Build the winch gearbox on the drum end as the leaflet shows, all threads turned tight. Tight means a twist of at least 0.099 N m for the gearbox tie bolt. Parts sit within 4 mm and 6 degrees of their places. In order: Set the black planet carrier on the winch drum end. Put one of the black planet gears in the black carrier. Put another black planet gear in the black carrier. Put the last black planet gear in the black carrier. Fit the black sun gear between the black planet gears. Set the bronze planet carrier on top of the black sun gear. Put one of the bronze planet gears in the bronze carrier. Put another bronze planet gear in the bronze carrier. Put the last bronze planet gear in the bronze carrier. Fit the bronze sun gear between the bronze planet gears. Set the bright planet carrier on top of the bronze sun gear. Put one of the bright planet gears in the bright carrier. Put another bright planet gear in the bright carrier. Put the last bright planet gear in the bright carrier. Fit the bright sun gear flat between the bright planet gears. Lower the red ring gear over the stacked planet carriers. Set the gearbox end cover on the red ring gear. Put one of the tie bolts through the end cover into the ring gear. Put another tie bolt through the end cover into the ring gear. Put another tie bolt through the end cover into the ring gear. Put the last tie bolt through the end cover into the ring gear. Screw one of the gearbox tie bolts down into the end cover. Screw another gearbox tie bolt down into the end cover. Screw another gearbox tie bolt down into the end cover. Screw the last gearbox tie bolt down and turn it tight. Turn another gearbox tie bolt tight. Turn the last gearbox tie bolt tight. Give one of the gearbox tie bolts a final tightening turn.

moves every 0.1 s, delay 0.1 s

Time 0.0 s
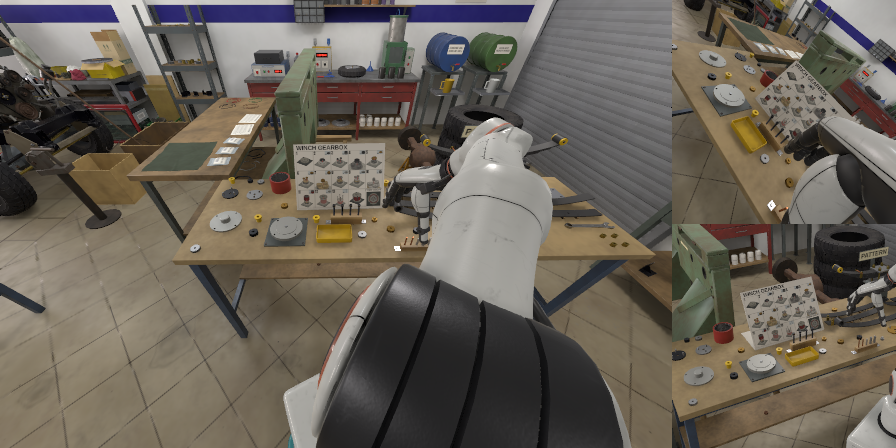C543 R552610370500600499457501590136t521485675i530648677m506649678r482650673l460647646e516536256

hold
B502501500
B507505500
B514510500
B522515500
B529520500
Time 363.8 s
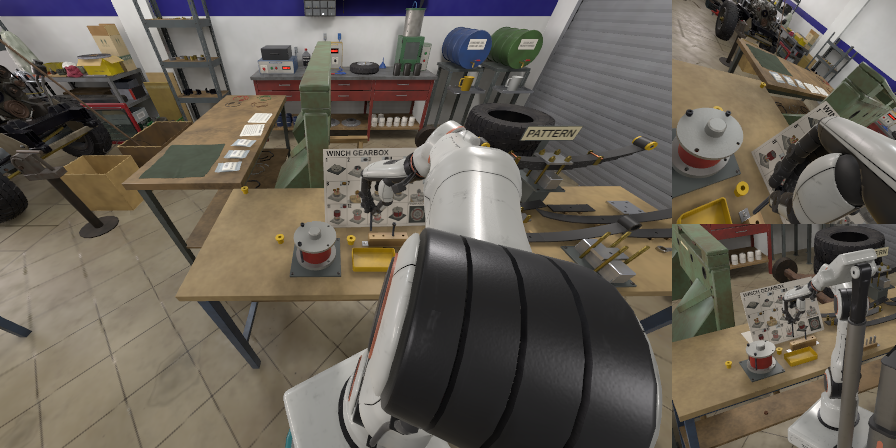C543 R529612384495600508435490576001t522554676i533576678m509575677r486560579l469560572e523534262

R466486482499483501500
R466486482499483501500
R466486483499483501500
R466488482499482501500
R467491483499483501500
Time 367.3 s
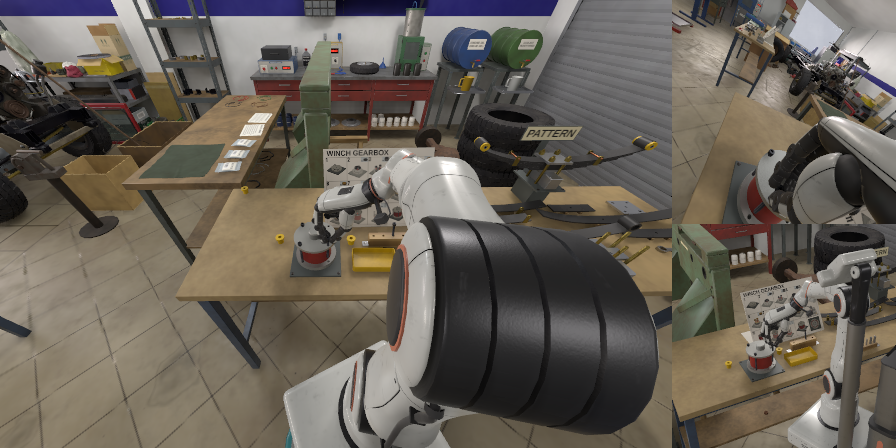C543 R498627367484599500407485533001t521554676i533576678m509576678r485561580l469560572e525534266

hold
R500499499
R500501499
R500505501498500500500
R500509502497500500500
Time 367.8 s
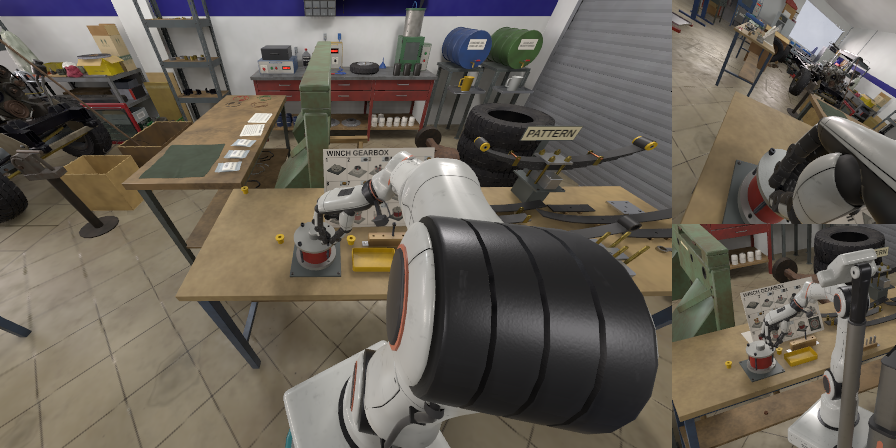C543 R498628367484599500407485533001t521554676i533576678m509576678r485561580l469560572e525534266

R501509502
R501506500
hold
hold
R500500500
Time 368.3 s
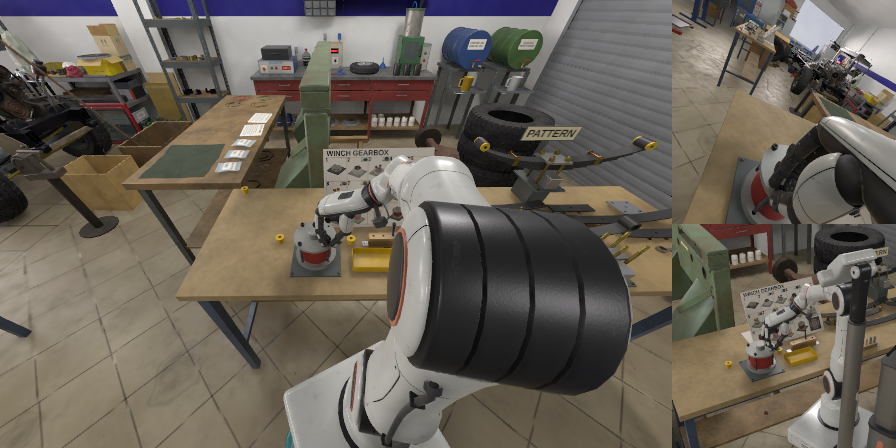C543 R499631368484599498407486534001t521554676i533576678m509576678r485561580l469560572e526534269

hold
Rt500507498i499496498m500498499
Rt500502499i500498499m500499499
Rt500499500i500501500m500501500
Rt500499500i500501500m500501500
Rt500498500i499502500m500502500
Rt500497500i499502500m500503500
Rt500494500i500507500m500508500r500499502l500499502
Rt500494500i500511500m500510500r500498506
Rt500497500i500508500m500507500r500498505l501497507
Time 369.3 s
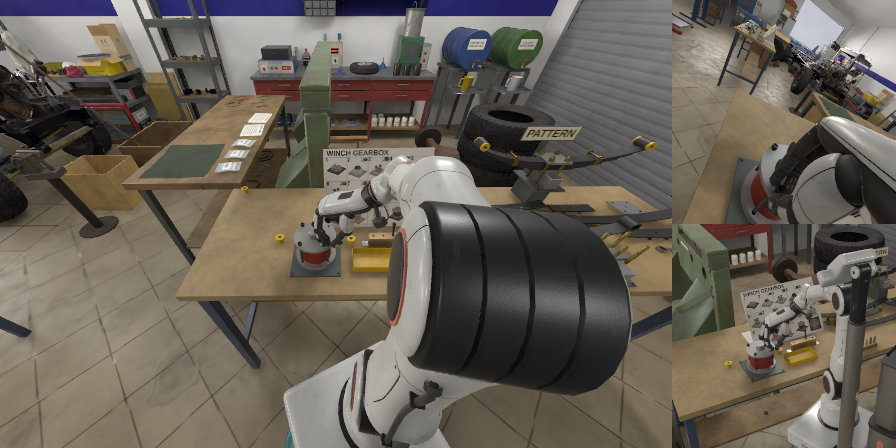C543 R499631368484599498407486534008t521550676i533580678m509579677r485561580l469560572e526534269

Ri500502500r500498509l502496506
Rm500502501l501498507
R500499500r500499507l501500505
Rr500500503l501501504
R500499500m500502501r500500502
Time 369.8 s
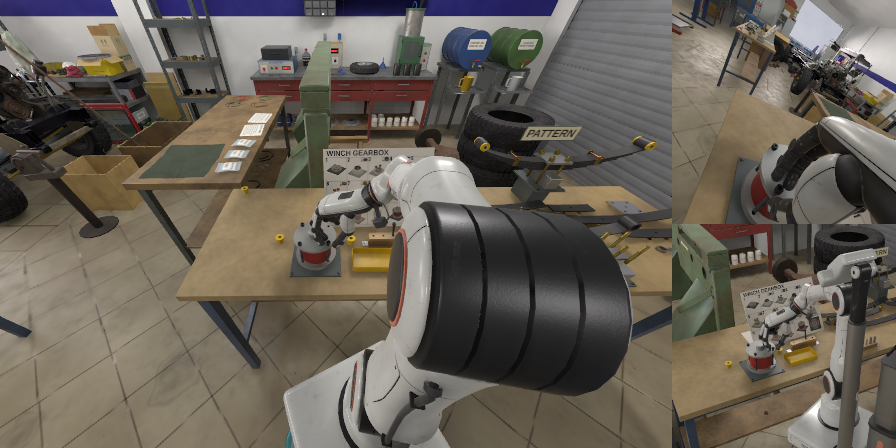C543 R499631368484599498407485534019t521546676i533587678m509586677r486557592l469555582e526534269

Rl500500501
hold
hold
R500496500
R499492500500500499500m501500501
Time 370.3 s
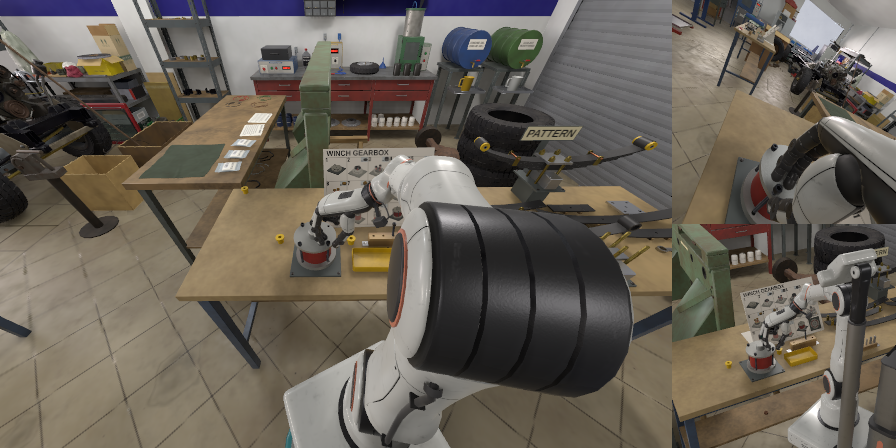C543 R499631368484599498407486534019t521546676i533587678m509587678r486557594l469556584e526534269

R499493499502500498500m500499500
R499496499504500497500
R498498499504500497500
R498498500503500497500
R499499500502501498500
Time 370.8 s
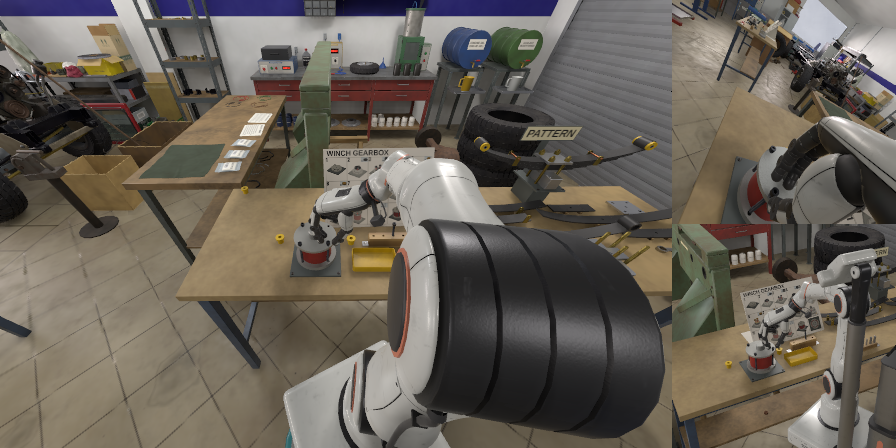C543 R498628368488599502406488533019t521546676i533587678m509587678r486557594l469556584e526534265

hold
hold
hold
R501502497
R501504495
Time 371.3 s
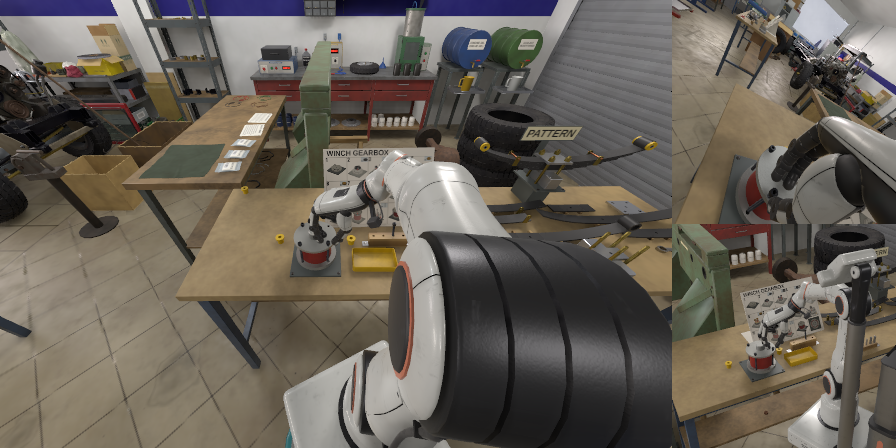C543 R498628368490599504406489534019t521546676i533587678m509587678r486557594l469556584e525534263

R500506497
R500506499
hold
R501501500
Rt500502500i500497500m500496500
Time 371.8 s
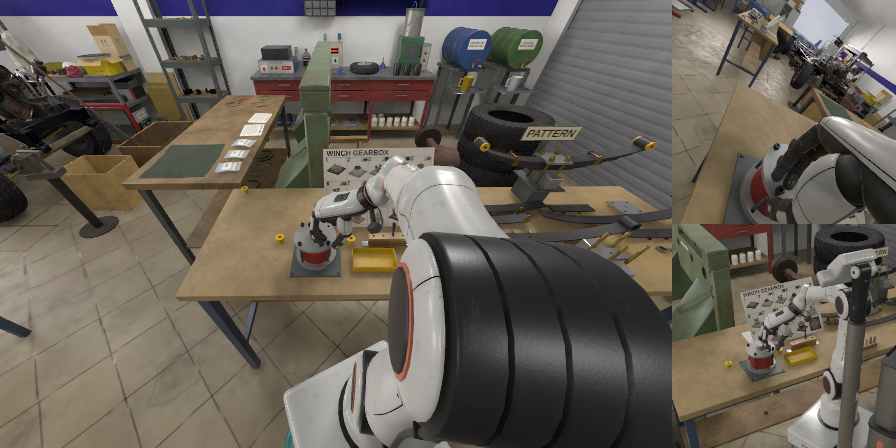C543 R498631367490599504406489534019t521546676i533587678m509587678r486557594l469556584e525534263

R500500500t500504500i500495500m500494500
Rt500504500i500494500m500494500
Rt500504500i500494499m500494499
Rt500504500i500494499m500494499
Rt500504500i500495500m500495500
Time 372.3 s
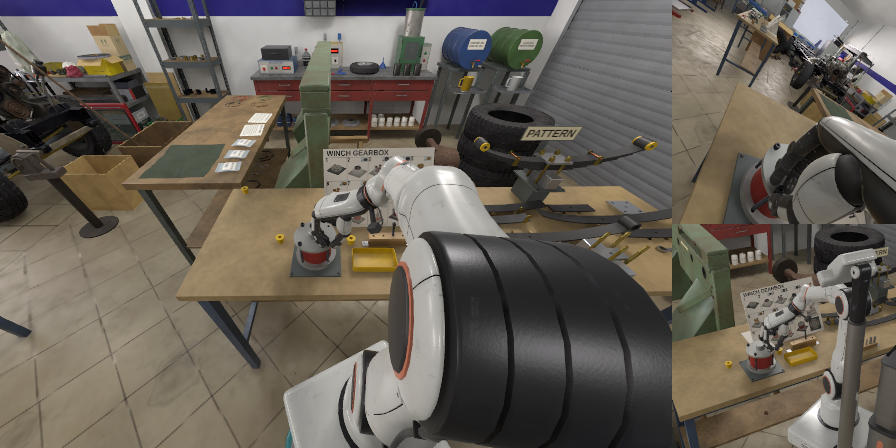C543 R498631367490599504406489534007t521551676i533579678m509579678r486557594l469556584e525534263

Rt500499500m500501500
Rt500501499i500501500m500499499
Rt500506498i500499499m500497498r500500499
Rt501510498i499497499m500494498r500500496l501500496
Rt501508498l501501496
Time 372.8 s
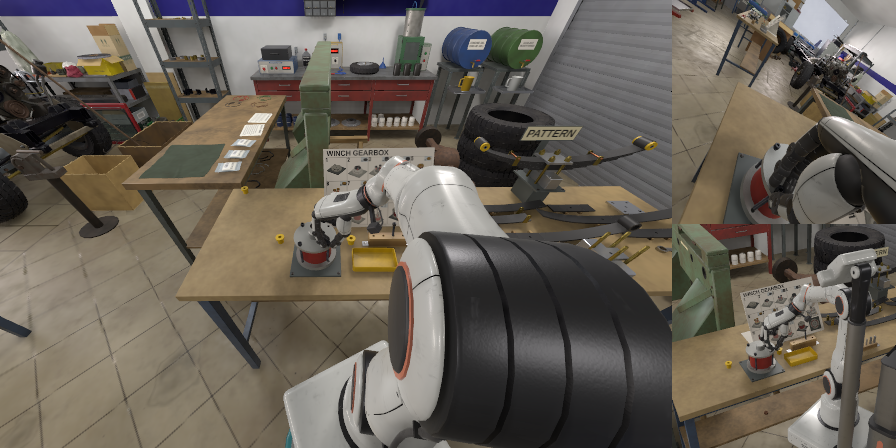C543 R498631367490599504406489534003t522553676i534577678m509578678r486557593l469556584e525534263

Rt500507498i499497499r500500496l501501496
Rr500500496l501501497
Rr500501496l501501497
Rr500501496l501501497
R500499500r500501496l500501497
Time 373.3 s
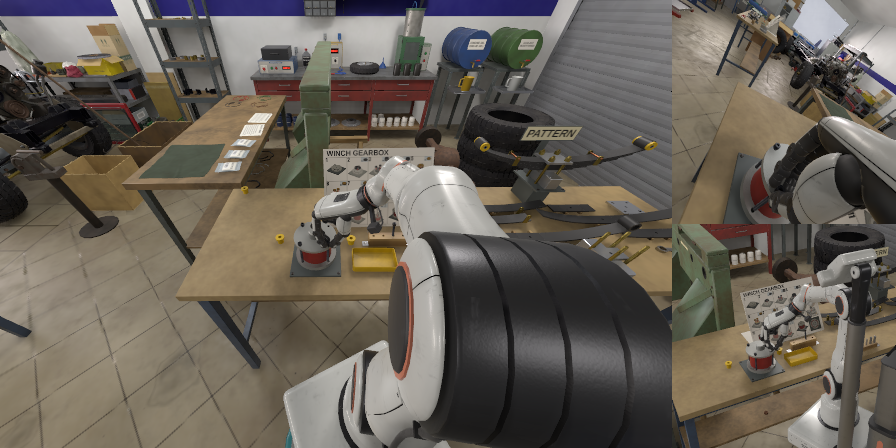C543 R498631367490599504406489534002t522553676i533577678m509577678r486558586l470557577e525534263

R500496500
R500492499r500501496l500501497
R501490499
R501490500
R500494500r499502498l500501499
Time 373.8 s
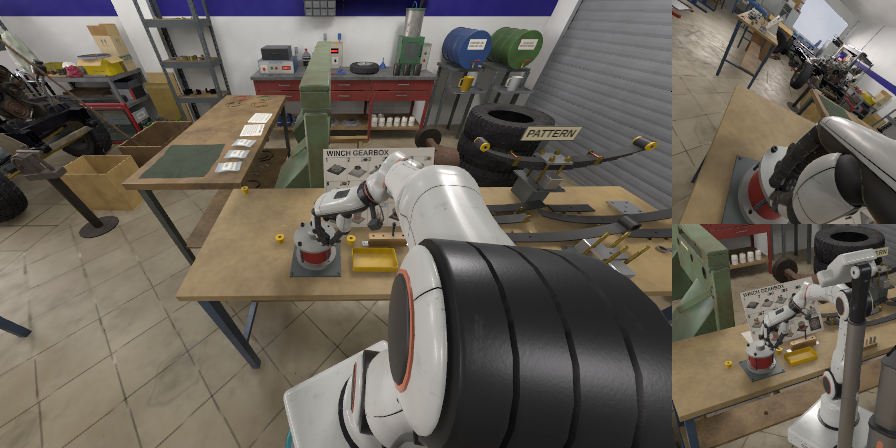C543 R498628367490599504406489534002t522553676i533577678m509577678r486559581l469559573e525534262

hold
hold
hold
R500503501499500500500
R500506503497500500500
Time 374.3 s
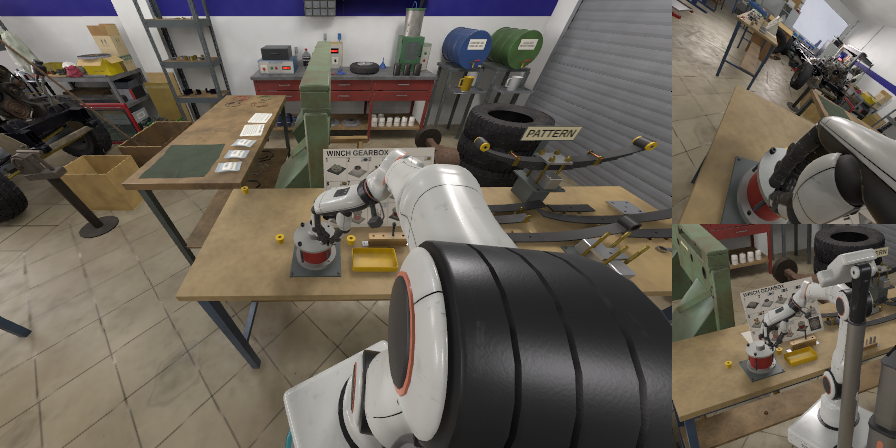C543 R498627367490599504406489534002t522553676i533577678m509577678r485560579l469560572e525534261

R501508503497500500500
R501507502498500500500
R500506500
R500504500
hold
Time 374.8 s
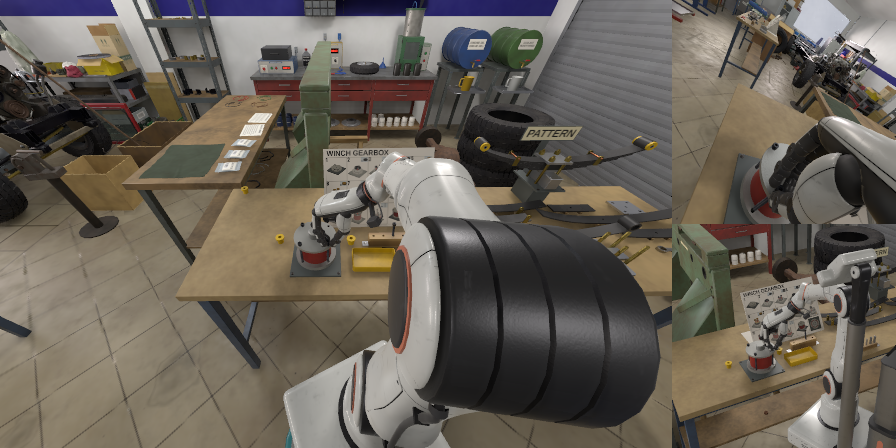C543 R498631368490599500406490534002t522553676i533577678m509577678r485560579l469560572e526534266

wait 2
Rt500503499i500499499m500498499
Rt500499500i500499500m500499500
R500499499i500501500m500501500
Rt500499500i500502500m500502500
R500499500t500499500i500503500m500503500
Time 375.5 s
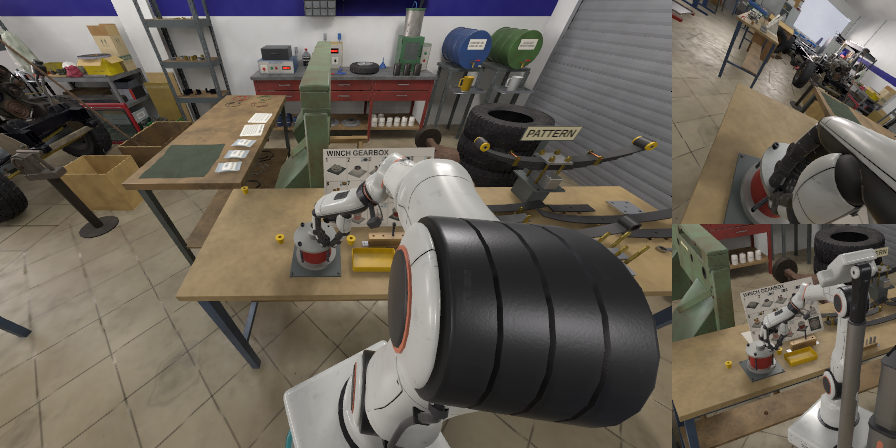C543 R498631368490599500406490534004t522552677i534577678m509578678r485560579l469560572e526534266

Rt500497500i500503500m500503500
Rt500494500i500508500m500508500r500500504l501497503
Rt500496500r500498505l500498503
Rm500504500r501496506l500499506
R500498500m500503500r500498508l501499504
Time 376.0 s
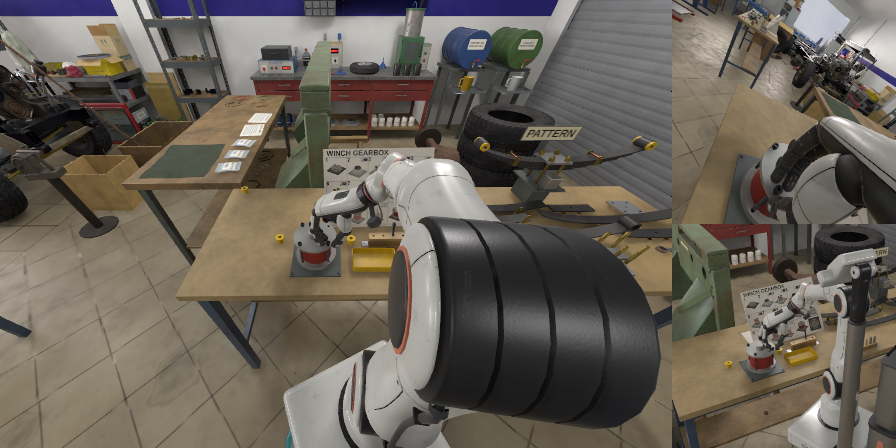C543 R498631368490599500406490534017t521546677i534585678m509585678r486559583l469558575e526534266

R500495500l502497505
R500492500501500500500r500501505l501498504
R500494500503499500500r500500503l501498504
R501497501504499500500m500499500r500500503l500500503
hold
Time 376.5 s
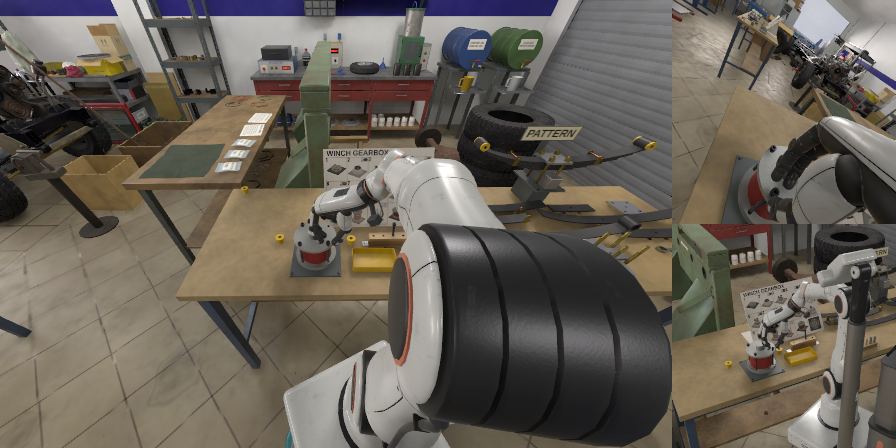C543 R498628368490599502406490533020t521546677i534587678m509588678r486557592l470555582e526534264

R500499500l500501501
hold
hold
R500502497
R500505495
R500506496
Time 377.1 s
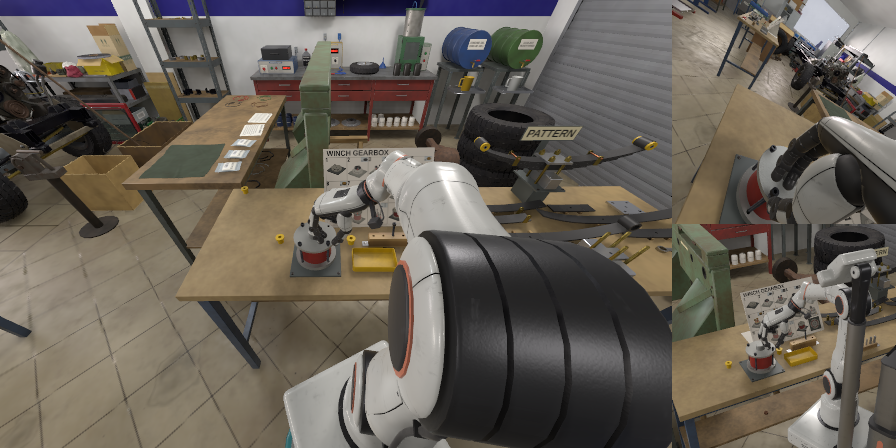C543 R498629367490599504406489533019t521546677i534587678m509587678r486557594l470556584e525534263

R500506498
hold
hold
hold
Rt500505500i500496500m500495500
hold
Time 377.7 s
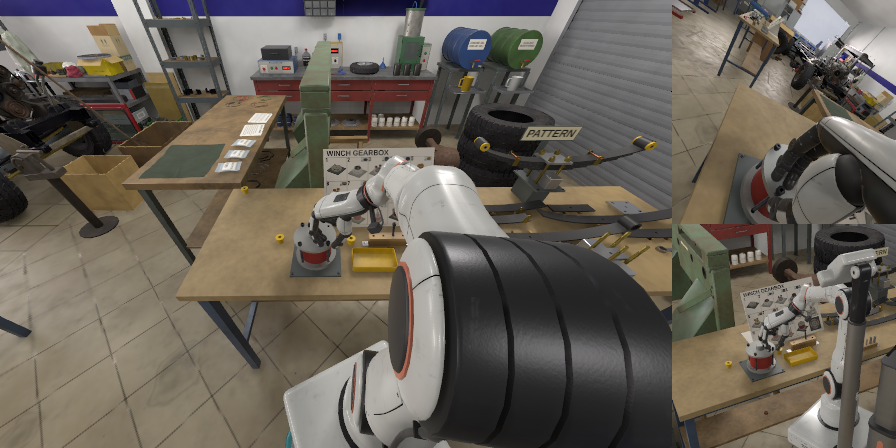C543 R498631367489599504406489533019t522546677i534587678m509586678r486557594l470556584e525534263

Rt500505500i500496500m500495500
Rt500504500i500496500m500495500
R500500500t500504500i500496500m500495500
Rt500502500i500495500m500498500
Rt500499500i500495500m500501500
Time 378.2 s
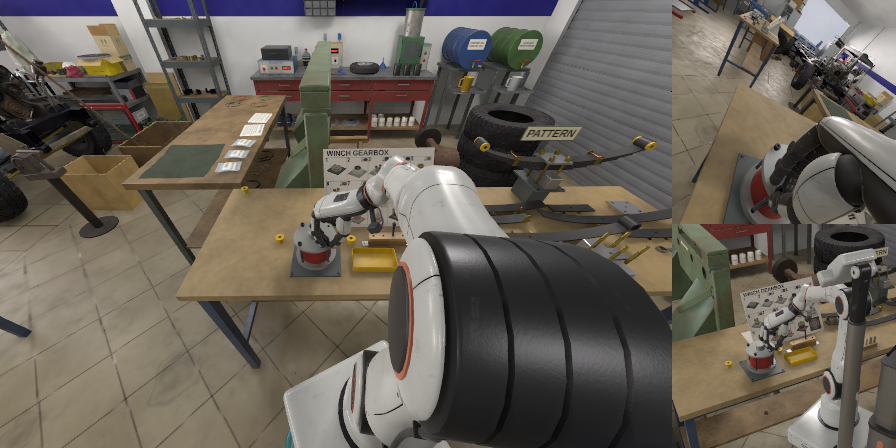C543 R498631367489599504406489533005t522552677i534580678m509579678r486557594l470556584e525534263

Ri500495500
Rt500503499i499500500m500498499
Rt500508498i499499499m499495498r500500498l501500499
Rt500510497i499498498m499494498r500500496l501501496
Rr500500496
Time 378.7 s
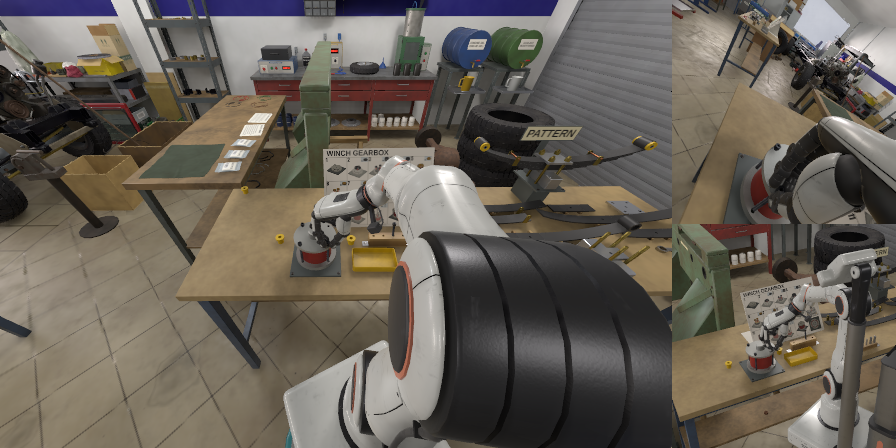C543 R498631367490599504406489533003t522554677i533576678m509579678r486557593l470556584e525534263

Rr500500496l501501496
Rr500500496l501501497
Rr500500496l500501497
Rt499506498r500501496l500501497
Rr500501496l500501497
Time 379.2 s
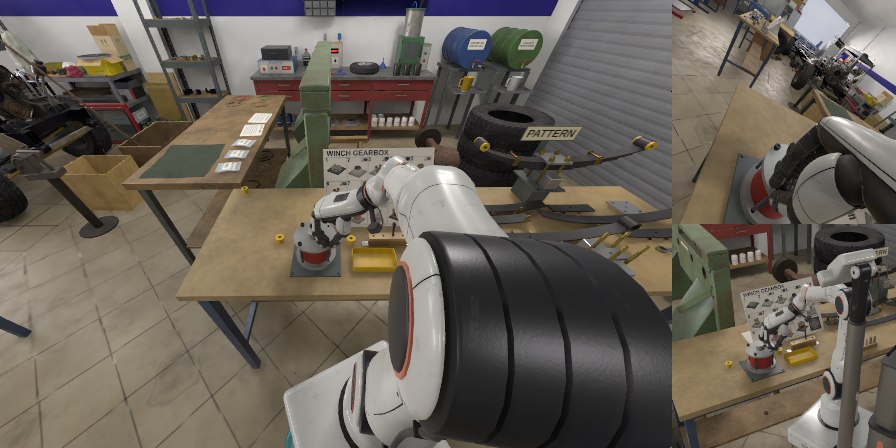C543 R498631367489599504406489533001t522555676i533575677m509579678r486557586l470558577e525534263

R501498500
R501494500t499507498r499501496l500501497
R500490500
R500490499
R500492499i500499500r500502498l500500499
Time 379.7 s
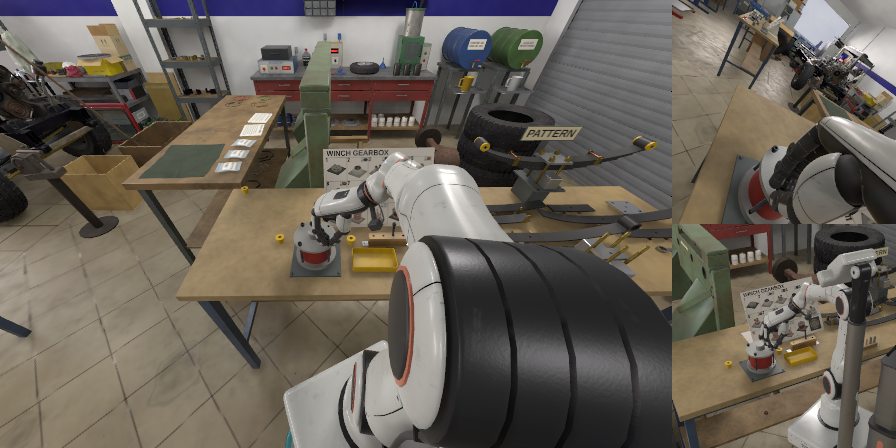C543 R498628367490599504406489533001t522555676i533575677m509579678r486558581l469559573e525534262

R500496500
hold
hold
hold
R501500500500500501500
R501500501499500502500
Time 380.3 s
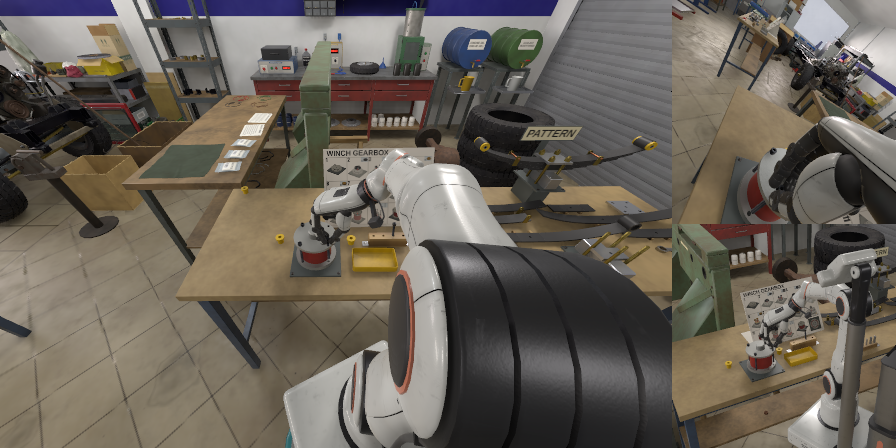C543 R498627367490599504406489533001t522555676i533576677m509579678r486560579l469559572e525534261

R501501501
R501501501499500501500
R502501501499500502500
R502502501499500502500
R501504500
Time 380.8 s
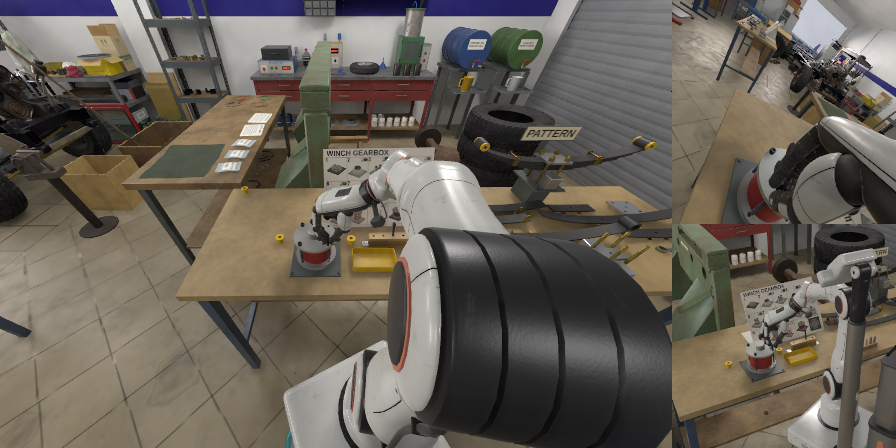C543 R498627367486599502407486533001t522555676i533576677m509579678r486560579l469559572e525534264

R500504500t498506498m500494497r499501500
R500503500
hold
hold
hold
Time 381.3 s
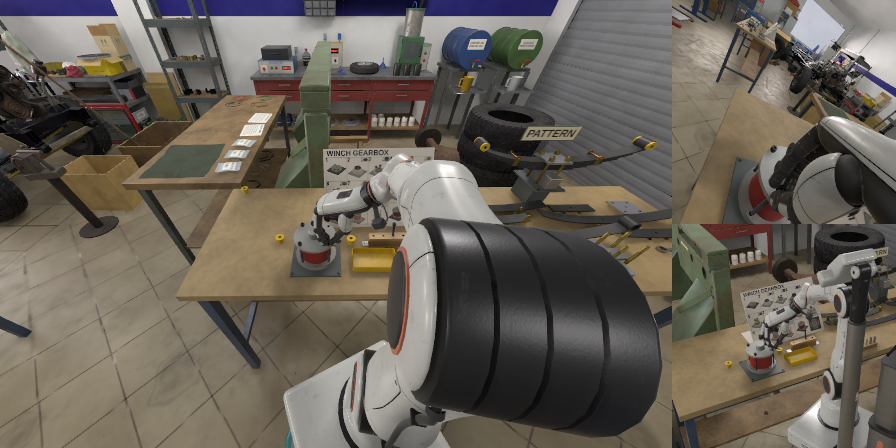C543 R498629367486599501407486533001t522555676i533576677m509579678r485561580l469559572e525534265

hold
R501500499500500501500
R501500499501500502500
R501500500501500502500
R501500500
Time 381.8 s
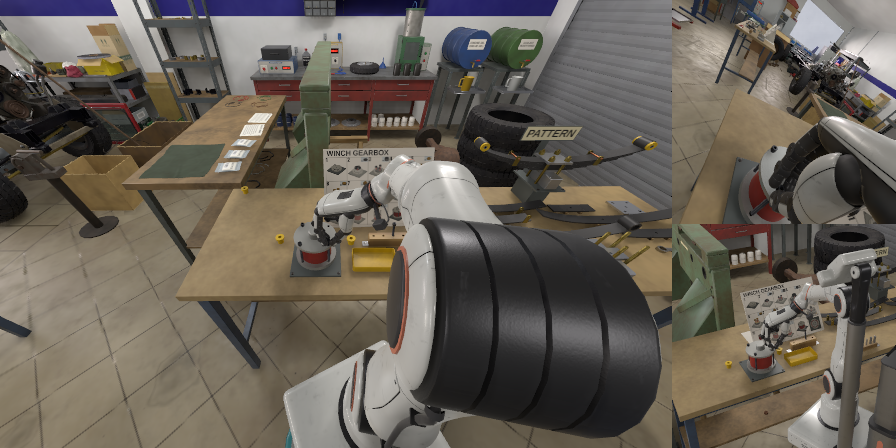C543 R498629367485599502407485533001t522555676i533576677m509579678r485561580l469559572e525534265

R501501500500500501500
hold
hold
hold
R501500499501500501500
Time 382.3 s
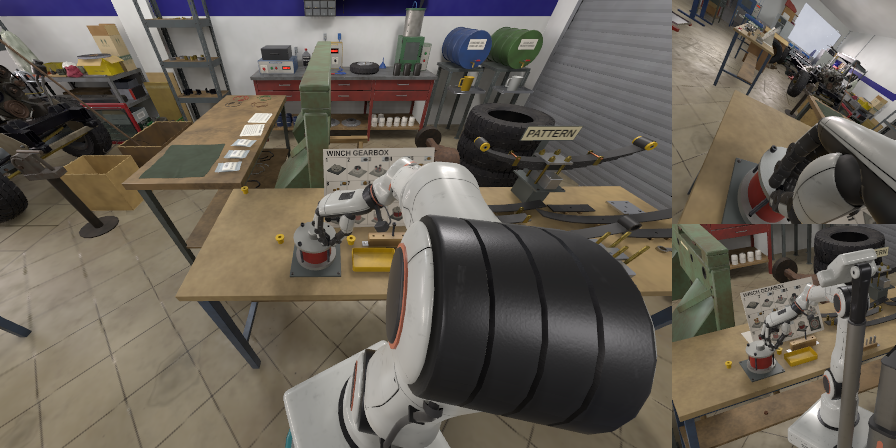C543 R499630367483598503407483533001t521555676i533576677m509579678r485561580l469559572e525534266

R501501499
R500502499501500500500
R500502499501500500500
R500502499
R500503500
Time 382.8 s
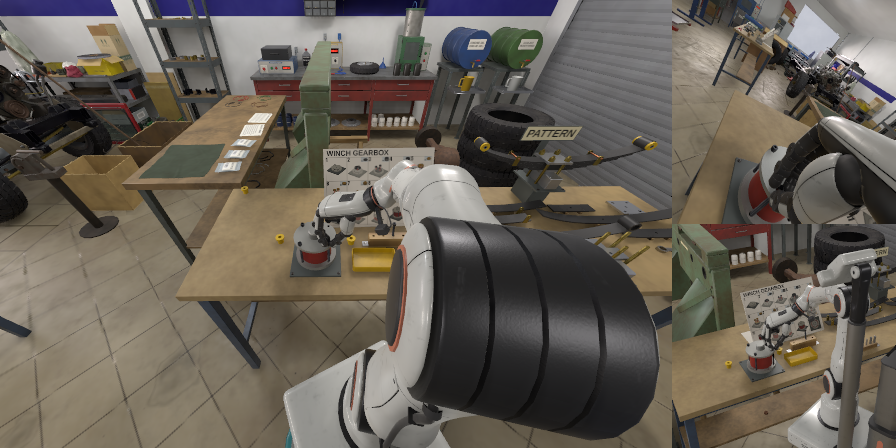C543 R499631367482598504407482533001t521555676i533576677m509579678r485561580l469559572e525534265

hold
hold
hold
hold
R501500500t499504499i500499500m500495498
Rt500501500m500498499
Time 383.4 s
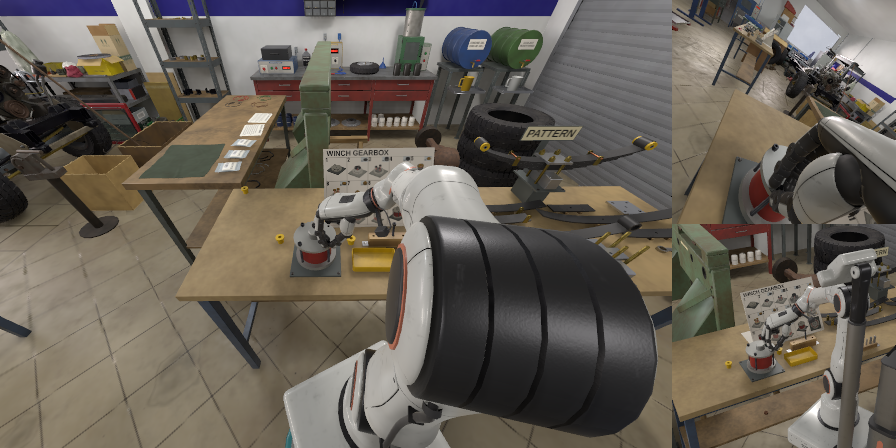C543 R498631367482598504407481533001t521555676i533576677m509579678r485561580l469559572e525534266

Rt500499500i500501500m500501500
R500500500t500499500i500502500m500502500
Rt500499500i500503500m500502500
Rt500498500i500503500m500502500
Rt500494500i500506500m500506500r500499502l500499502
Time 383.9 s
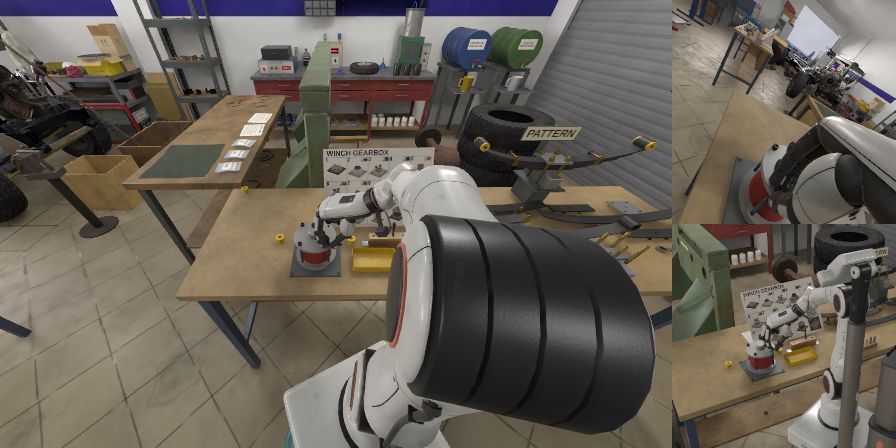C543 R499632367482598504407481533006t522553677i534579678m509581678r485561580l469559572e525534266

Ri500508500r501496505
Ri500508500r500498508l501497507
Ri500503500r500499506l501499504
Rt500499500r500500503l501498507
Rr500500503l501499506
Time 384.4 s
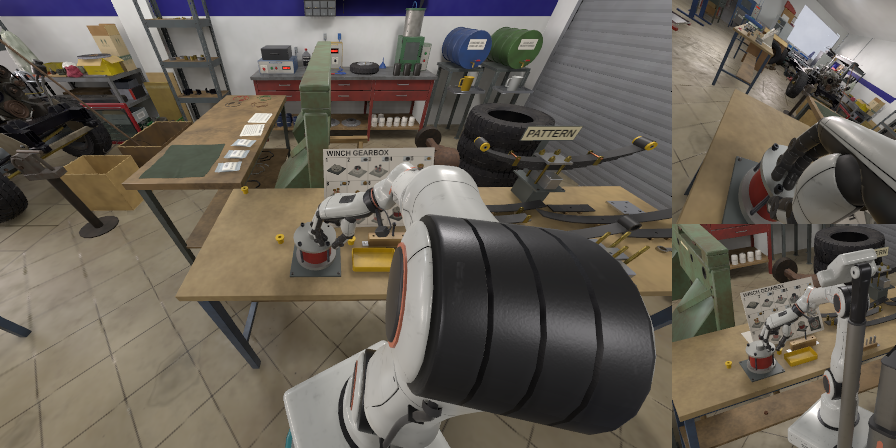C543 R499632367482598504407481533019t522547676i534588678m509587678r486558588l469557578e525534266

Rr500500503l501498504
Rr500500503l501500502
Rr500500503
R500499499r500500503
R500495499l500500501
R500492500
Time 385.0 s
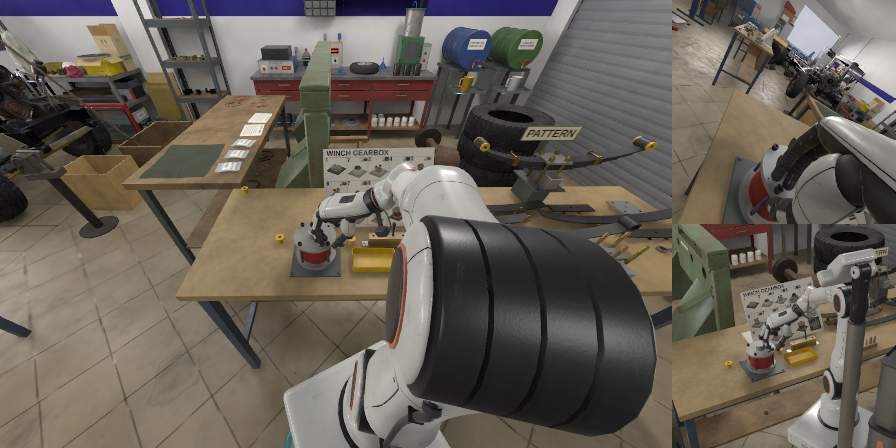C543 R499631367482598504407481533019t522546676i534587678m509587678r486557593l470555584e525534266

R499492501500500498500
R498494502500500496500
R498496502500500495500
R498498502499500495500
hold
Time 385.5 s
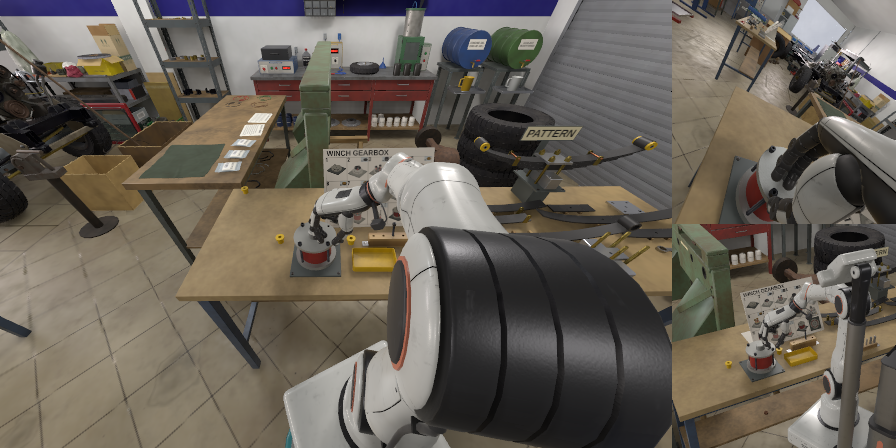C543 R498628368488599504406487533019t522546676i534587678m509587678r486557594l469555585e525534264

hold
hold
R504490501m500501500
R511482504500502500500
R526486511500504500500
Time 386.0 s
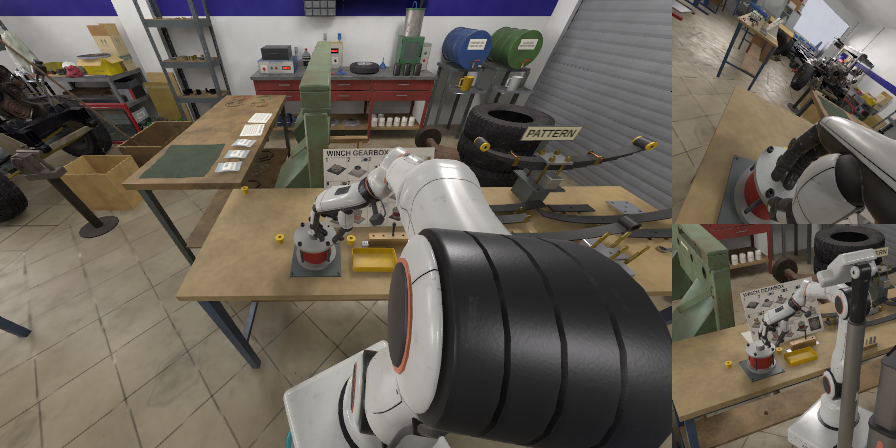C543 R499626369489599504406488533019t522546676i534587678m509587678r486557594l469555585e525534263

R541496518500506500500
R548503521500507500500
R550504522500507499500
R550503521500507498500
R549503521499507498500
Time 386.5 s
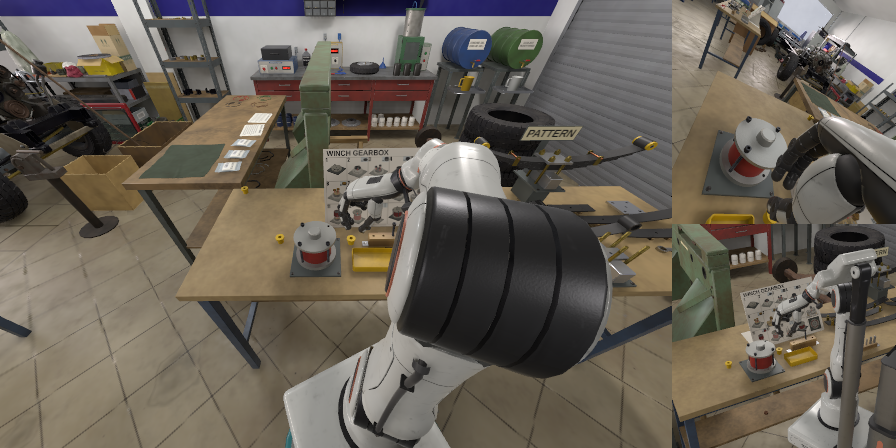C543 R522624379489599505411488544019t522546676i534587678m509588678r486557594l469555585e526534272

R549503521500507499500
R550503522500507498500
R548503521500507498500
R546503520500507498500
R537502515500506498500
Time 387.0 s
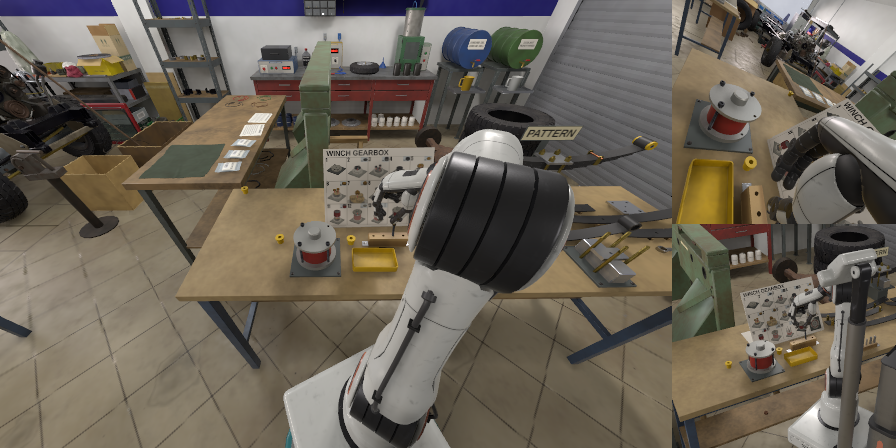C543 R546626389490599505417489554019t522546677i534587678m509588678r486557594l469555585e534535286

R527501511501504498500
R514500506501502499500
hold
hold
R499500499
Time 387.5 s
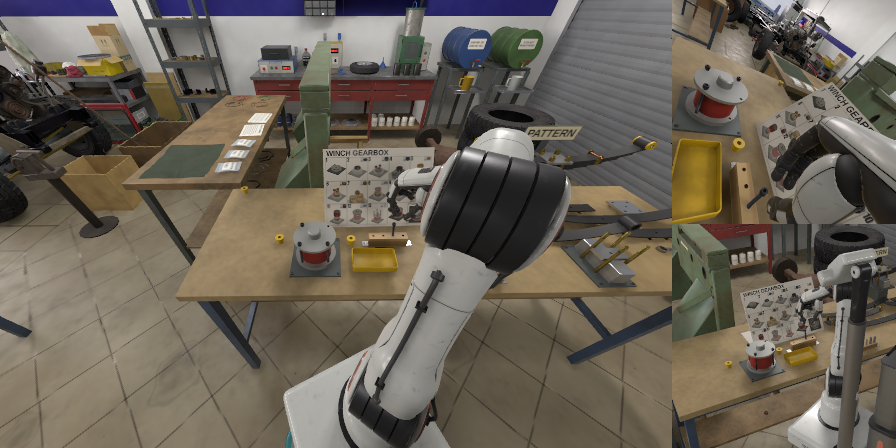C543 R558626395491599506420490559019t522546677i534587678m509588678r486557594l469555585e540537292

hold
hold
R495507500
R490516499
R491521499
R496520499
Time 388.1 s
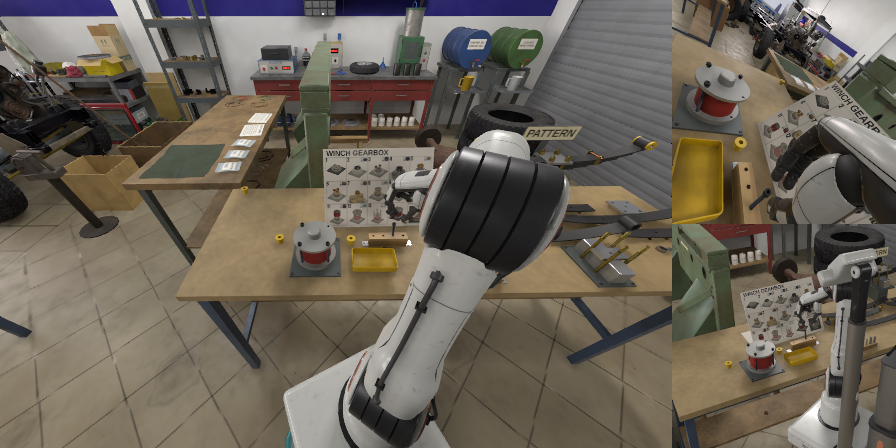C543 R556630395492599506420490559019t522546677i534587678m509588678r486557594l469555585e539537292

R499516499
R499510499
R499505499
hold
hold
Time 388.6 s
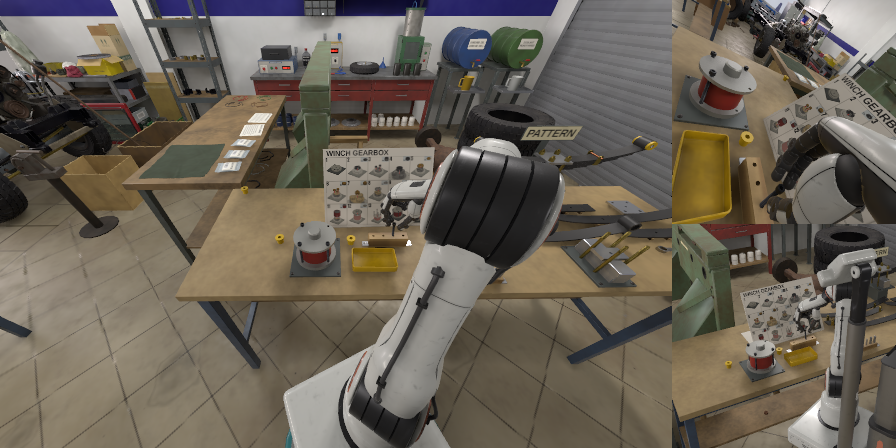C543 R555638395492599506420490559019t522546677i534587678m509588678r486557594l469555585e540537294

Rt500502500i500499501m500497500
Rt500505500i500497501m500494500
Ri500495500
Rt500504500i500493499m500494499
Rt500504500i500494500m500494500
Rt500504500i500495500m500495500
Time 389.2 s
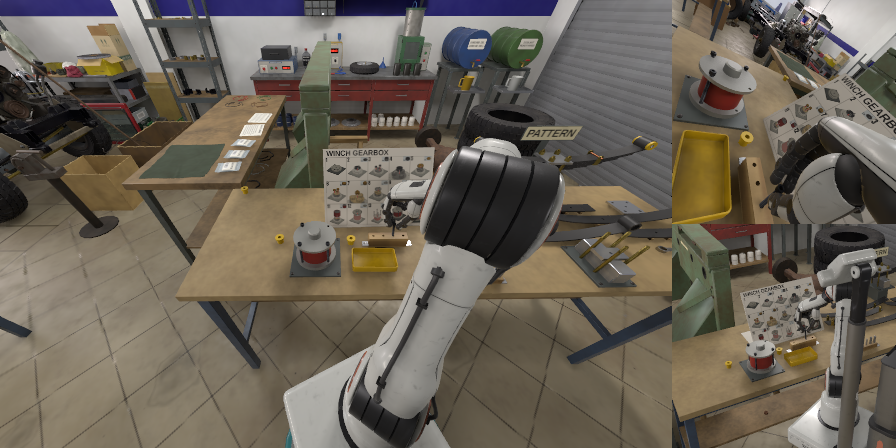C543 R555638395492599506420490559007t522552677i534581678m509580678r486557594l469555585e540537294

Rt500499500i500495500m500495500
Rt500502499i499498499m500499499
Rt500507497i499498498m500498498r500500498l501501498
Rt501513496i499497498m500497498r500500496l501501496
Rt501510497r500500496
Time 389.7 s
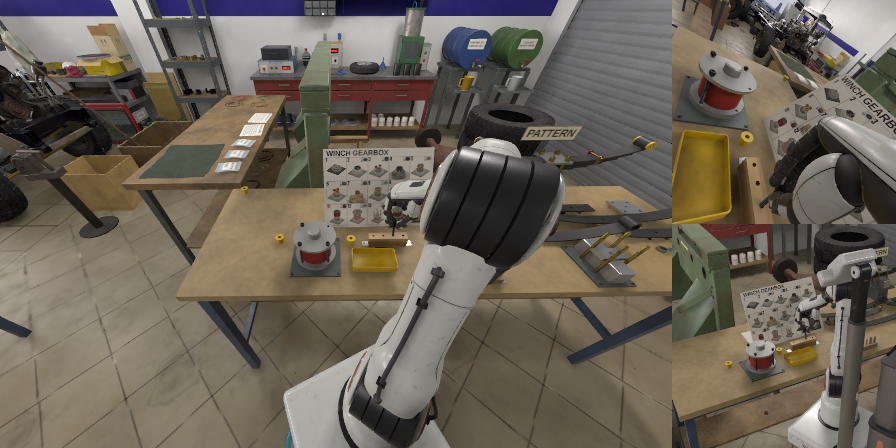C543 R555638395492599506420490559002t521554676i534578678m509576678r486557592l470556584e540537294

Rt501506499m500497499r500500496l501501496
Rr500500496l501501496
Rr500501496
Ri499497499r500501496l500501497
R500498499r500501496l500501497
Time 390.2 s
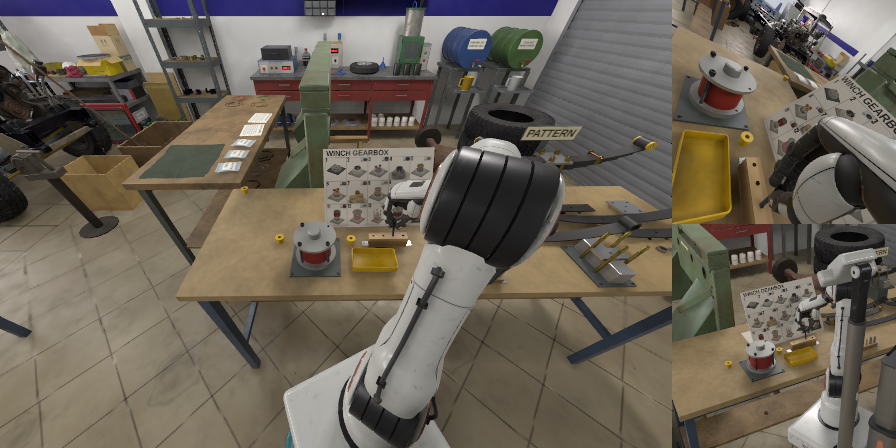C543 R555638395492599506420490559001t522554676i534578678m509576678r486558586l470557578e540537294

R500488499
R500478500r499501496l500501497
R500472500
R498471499t501507498i499496499r499502498l500501498
R494469499500497500500t501508497m499497498r500502499
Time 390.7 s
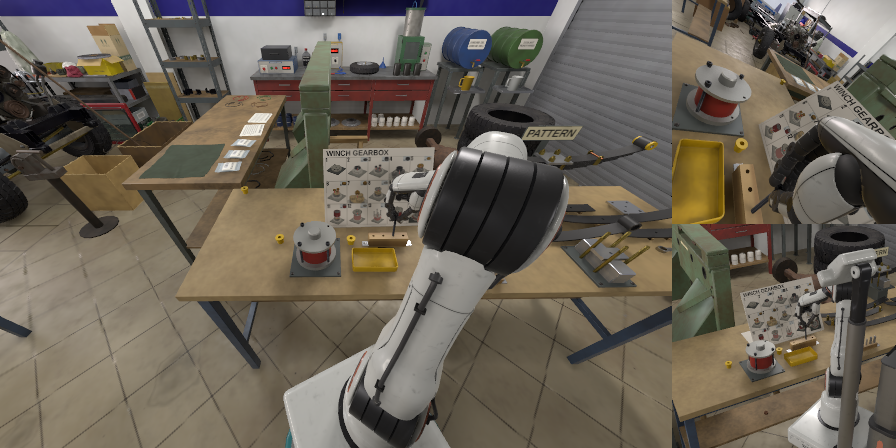C543 R555628395492599506420490559001t522554676i534578678m509576678r486559580l469559573e539537292

R487470498500494500500r500502499
R477477498500489500500t501509497i499495498m500496498
R469484498499484500500i498494498
R466489498499483500500
R465489498499483500500
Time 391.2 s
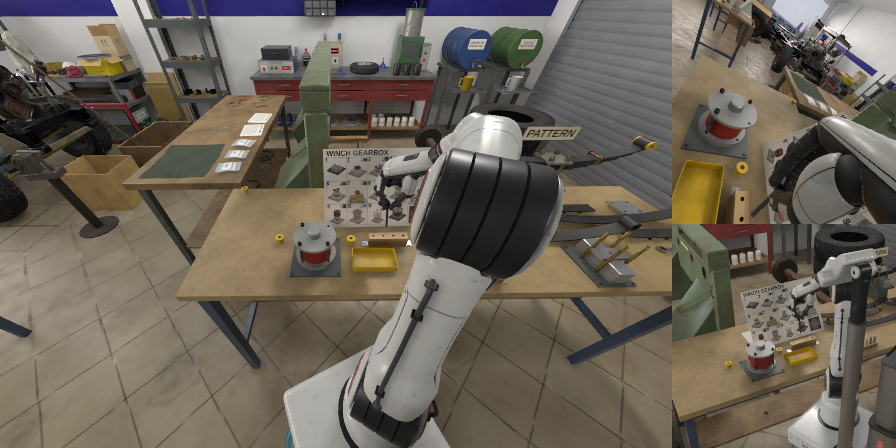C543 R544616394492600505410490543001t522555676i534578678m509576677r486561580l469559572e536536290

R465488497500482500500i499494498
R465488497500482501500
R465488497499483501500
R465489497499483501500
R465489497499482501500
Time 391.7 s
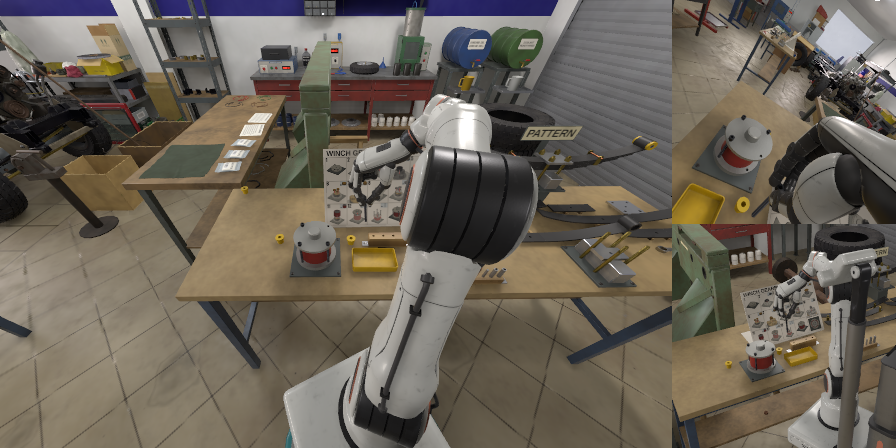C543 R525609392491600502401491512001t522555676i534578678m509576677r486561580l469559572e534537294

R466489498499482501500
R465488498499483501500
R465489497499483501500
R465491497500483501500
R468496498500484501500
